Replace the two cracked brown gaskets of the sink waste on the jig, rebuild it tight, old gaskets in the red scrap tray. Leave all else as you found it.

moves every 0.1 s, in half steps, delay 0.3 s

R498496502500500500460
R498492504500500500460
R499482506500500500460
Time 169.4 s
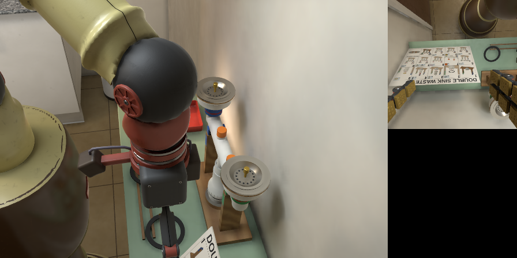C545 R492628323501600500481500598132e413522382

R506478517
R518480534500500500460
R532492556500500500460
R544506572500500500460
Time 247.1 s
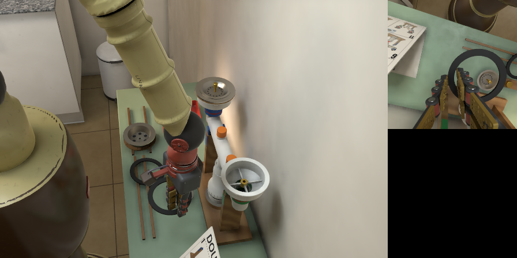C545 R496702384496600503451496587017e447544390

R529386497498510500500
R537388494498510500500
R552396490498510500500
R564406483498510500500
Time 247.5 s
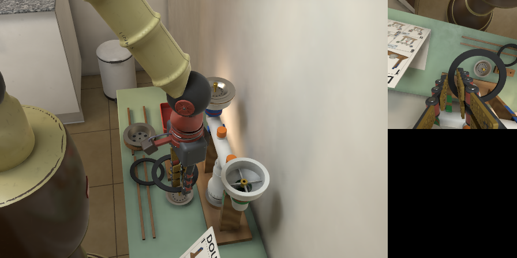C545 R499679384498600502457497590017e433533392

R581426475498510500500
R596450469498512498500
R605478464498510498500
R603500464498508498500
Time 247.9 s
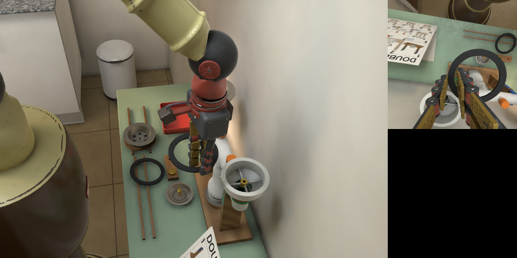C545 R511659382498600501463499593017e427528393

R582522471498506496500
R557532478498504496500
R523534489
R504526496
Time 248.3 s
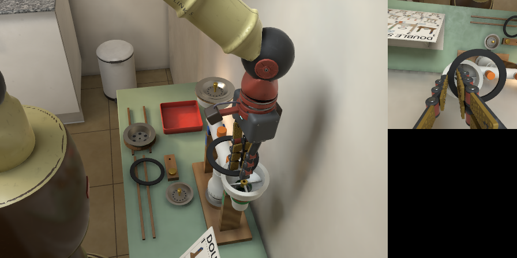C545 R532656375498600500469499595017e440533390

R496514502
hold
hold
hold
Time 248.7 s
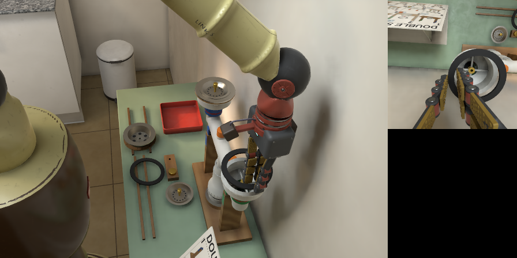C545 R537662373499600500470500595017e448538388

hold
hold
R496496504
hold
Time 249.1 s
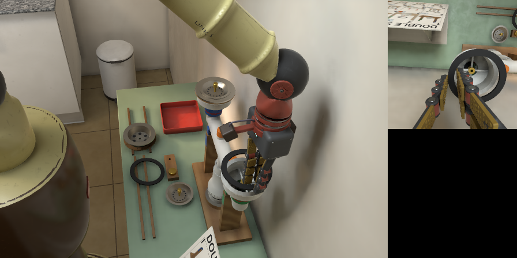C545 R537663373500600500470500595017e449538388

hold
hold
R498502502
R498508500
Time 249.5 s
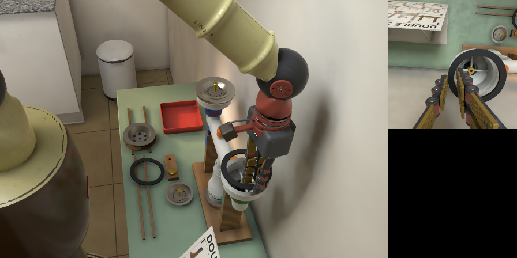C545 R537663373500600500470500595017e448538389

R496518500
R496522500
R496520500
R498514500500500498515
hold
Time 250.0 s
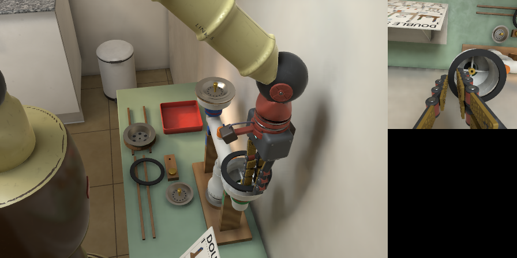C545 R537665373500600500470500595017e449539388

hold
hold
hold
hold
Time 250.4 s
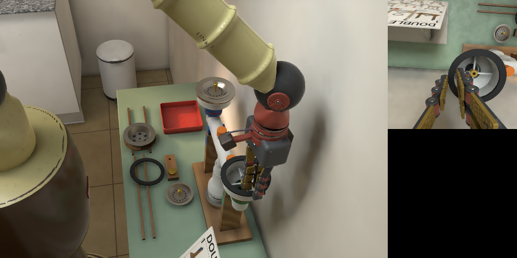C545 R537668373500600500470500595017e451540388

hold
hold
hold
hold
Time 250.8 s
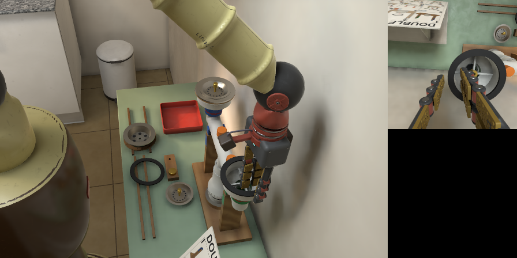C545 R537669373500600500470500595032e451540388

R496486502
R496470502500500500540
R495444505500502500540
R488428513500502500540
R478430532500500500540
R464448550500500500540
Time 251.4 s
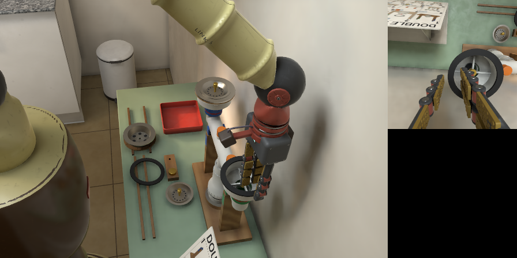C545 R537666373500600500470500595032e450539388

R449478573500502502540
R439504588500502502540
R435528593500502502540
R435536589500502500540
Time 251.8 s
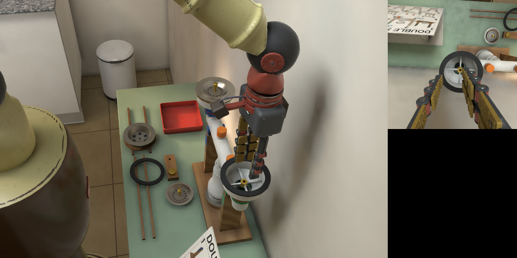C545 R532653380501600500471500596042e441533391

R435544587502502500540
R436546585502502500540
R436550583502502500540
R436552581502502500535
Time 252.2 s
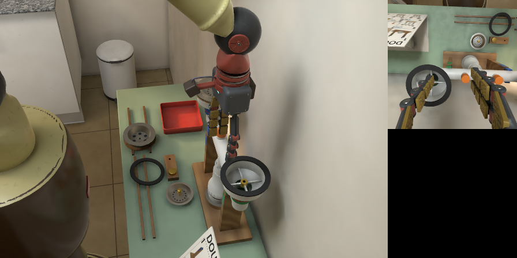C545 R521658396500600499473501596072e433530398

R436554579
R438556579502502500500
R438556579502502500500
R438558579
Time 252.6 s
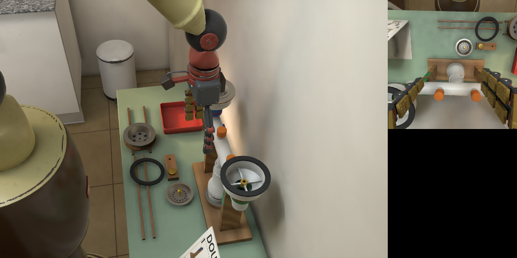C545 R508669414500600499474501597108e430530404

R441560578502502500500
R441562576
R441562576504502500500
R441560578504502500500
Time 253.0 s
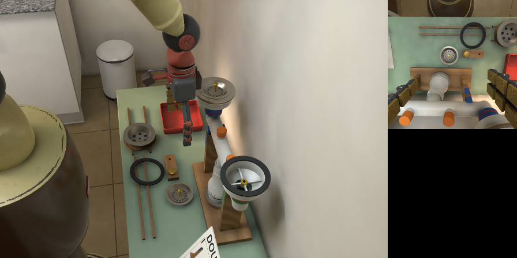C545 R494683433500600499476502597125e430532412

R443560578
R443560578502502500500
R443560578
R443560578504502500500
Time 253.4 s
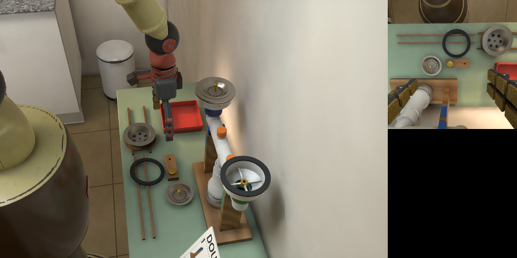C545 R482696449500600499477501597125e432537422

R443562578504502500500
R445562578
R445568574504502500500
R448572568
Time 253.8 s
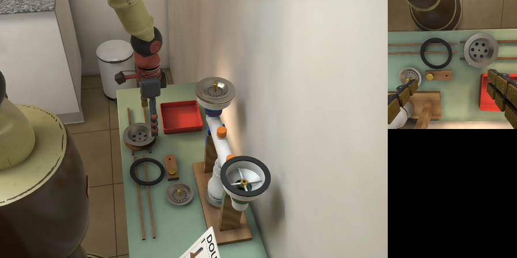C545 R471709466500600498479502598125e434544435

R460574554
R472570537
R486554516
R496534504
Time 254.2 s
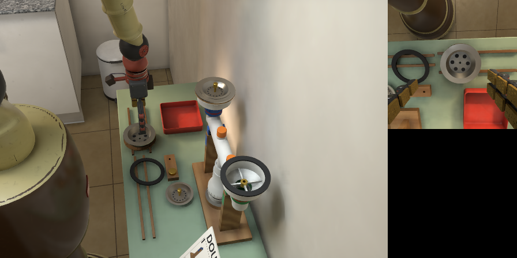C545 R460723481500600499480501598125e434555450

R500514498
hold
hold
hold
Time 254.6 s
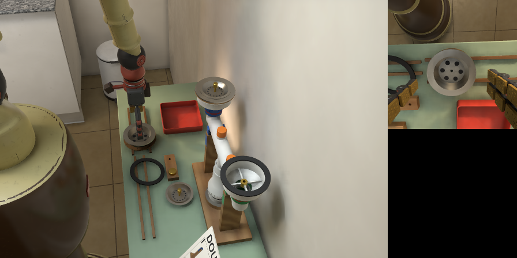C545 R457734485500600499480500598125e436565459

hold
R500498498
R500498496
hold
hold
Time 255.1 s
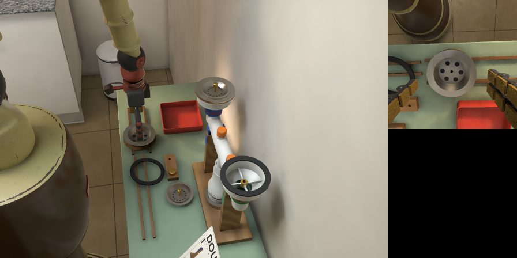C545 R457734485500600500480500598125e437565459

hold
R498506498
R498516498
R498532496
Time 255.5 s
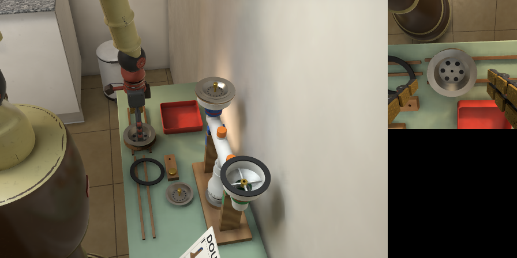C545 R457734485500600500480500598125e437565459

R498540498
R498538496
R498524498
hold
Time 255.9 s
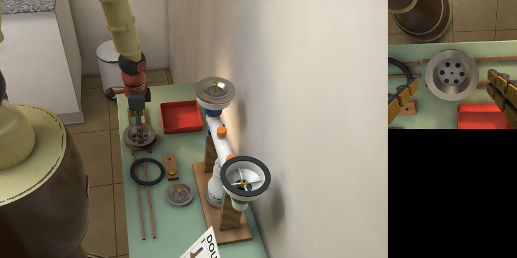C545 R457739484500600500480500598125e438568460

hold
hold
R498498498500500500482
R498498498
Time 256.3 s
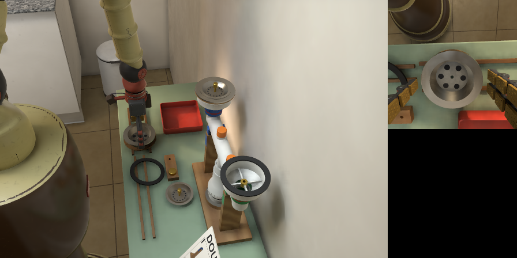C545 R457744484500600500480500598125e440574463

hold
hold
hold
hold
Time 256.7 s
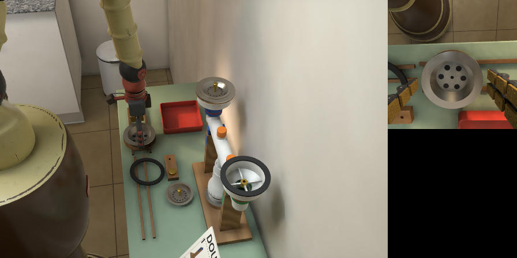C545 R457744484500600500480500598123e440574463

hold
R498498498500500500495
hold
hold
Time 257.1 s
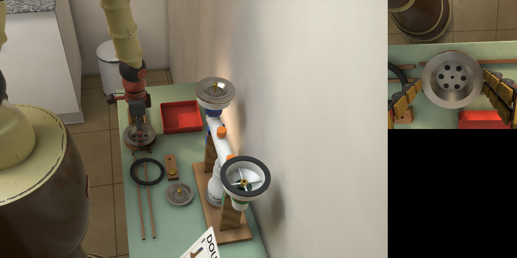C545 R457744484500600500480500598112e440574463

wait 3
R498486498
R500472496
R505450493
R510432483
R520418466
R532414447
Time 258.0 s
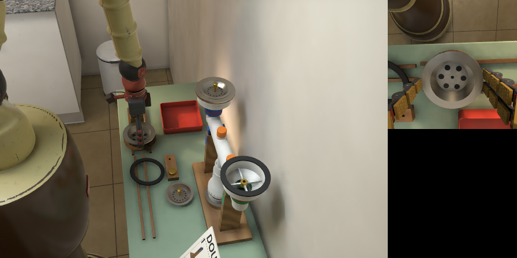C545 R457742484500600500480500598112e439572462

R542416436
R547422429
R549426427
R549428427
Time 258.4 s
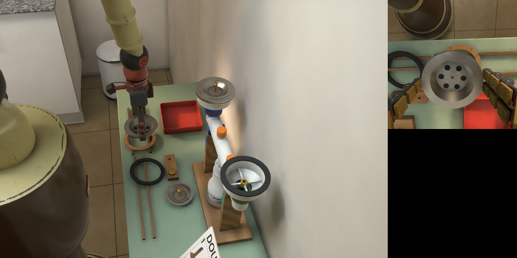C545 R461727478500600501480499598112e437559451

R547430425
R549430425
R549428425
R551428425
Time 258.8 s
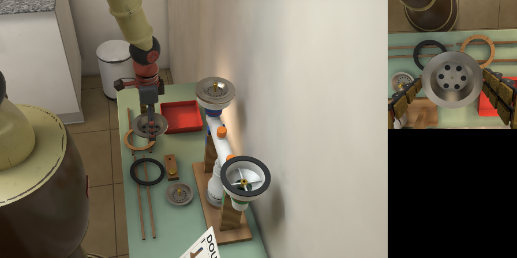C545 R471712464500600501480499598112e437547436

R551428425
R553428426
R551430425
R553428428
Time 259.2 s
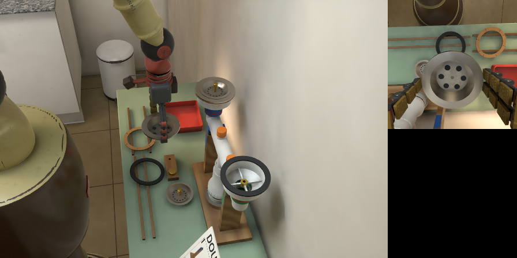C545 R482698449500600501480499598112e434539423

R553428428
R557428428
R557430426
R557432426
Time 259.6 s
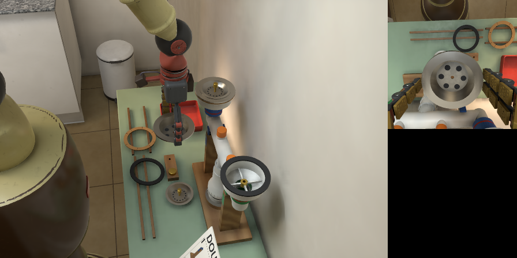C545 R492684434500600501480499598112e430533413

R559434424
R561436425
R563440423
R564444421
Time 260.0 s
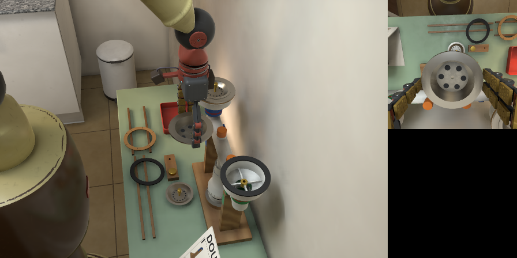C545 R504670420500600501480499598112e428529406

R566452419
R566460417
R564476421
R559494428
